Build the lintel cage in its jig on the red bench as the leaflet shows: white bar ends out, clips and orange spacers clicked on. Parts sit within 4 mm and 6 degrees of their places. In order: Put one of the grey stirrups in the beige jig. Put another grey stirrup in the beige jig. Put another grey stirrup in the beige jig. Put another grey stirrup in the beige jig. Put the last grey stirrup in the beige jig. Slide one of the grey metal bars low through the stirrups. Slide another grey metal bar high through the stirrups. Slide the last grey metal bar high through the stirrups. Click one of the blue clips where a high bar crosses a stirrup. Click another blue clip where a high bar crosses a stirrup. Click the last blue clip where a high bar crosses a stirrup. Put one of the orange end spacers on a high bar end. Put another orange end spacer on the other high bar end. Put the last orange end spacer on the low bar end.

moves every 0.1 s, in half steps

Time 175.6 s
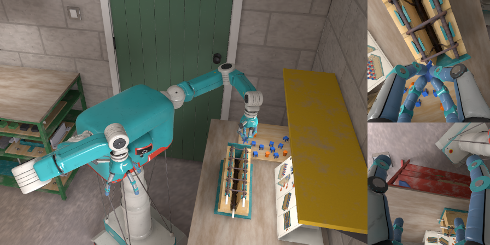C539 R447730450500600501568499573126t500427623i572500623m500572623r428500623e382698427 L578767556496599487402493483010t500511621i512500623m500488621r487500622e559723632

L482476504505464496500
L481480505504462498500
L479484507504462501500
L479490507504464501500
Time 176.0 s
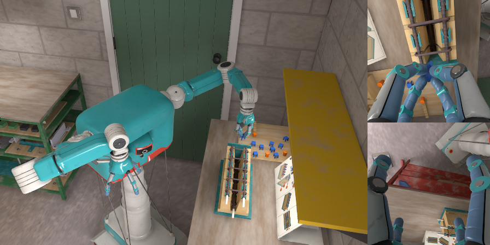C539 R447730450500600501568499573126t500427623i572500623m500572623r428500623e382698427 L574763557500600490411496455010t500511621i512500623m500488621r487500622e558721632

L478496506503462502500
L475500506502462501500
L475504506502462501500
L476506504503464502500
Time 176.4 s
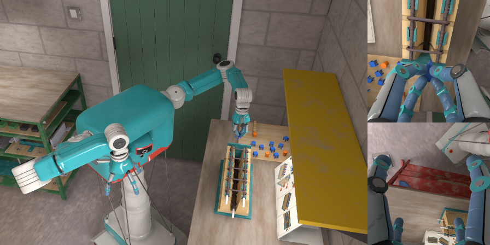C539 R447730450500600501568499573126t500427623i572500623m500572623r428500623e382698427 L569764558502600492428496431010t500511621i512500623m500488621r487500622e557720633

L479510504503464502500
L480514502503462502500
L484518501503462502500
L488522499503462502500
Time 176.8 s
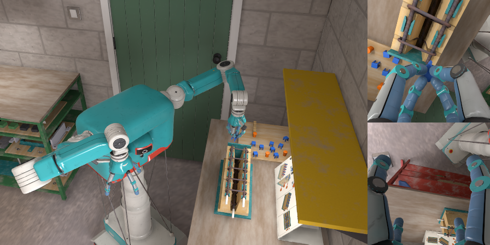C539 R447730450500600501568499573126t500427623i572500623m500572623r428500623e382698427 L565767558501600495450497413010t500511621i512500623m500488621r487500622e558720633

L491526498504462501500
L492530497504464501500
L495530496503468502500
L498524496503474502500
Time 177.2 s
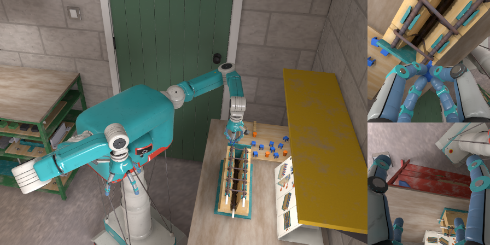C539 R447730450500600501568499573126t500427623i572500623m500572623r428500623e382698427 L564774558501600499476499403010t500511621i512500623m500488621r487500622e559723631

L500512497
L500502500500496500500
hold
hold
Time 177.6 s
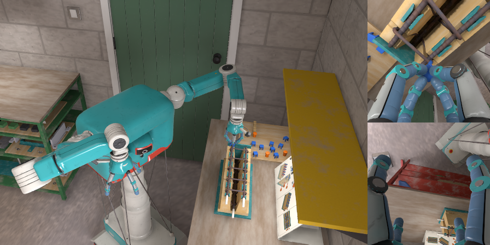C539 R447730450500600501568499573126t500427623i572500623m500572623r428500623e382698427 L564776557500600499482499402010t500511621i512500623m500488621r487500622e560724630

L498504503496496492500
L498512503491492483500
L498518503486490479500
L498524503486490482500
